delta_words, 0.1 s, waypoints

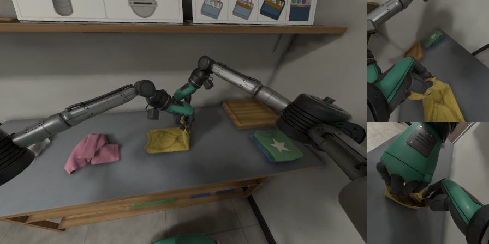R 7 351 450, 9 100 0, -99 9 -8, 0, tips 14 48 123, 26 55 125, 3 54 125, -12 50 122, -28 52 109. L 21 352 347, 16 99 3, -97 16 -18, 0, tips 14 -35 124, 22 -48 125, 3 -47 126, -13 -47 121, -27 -49 110. Base. Head -9 34. Camera 1284, 1 68 74, 100 -2 0

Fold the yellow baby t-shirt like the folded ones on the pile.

R left 2 tipaway 0t506530482i494483492m502489495r500500500l500500500 L left 2t505465483i496519490m502510494r500499500l500500500 B500500500 E499500
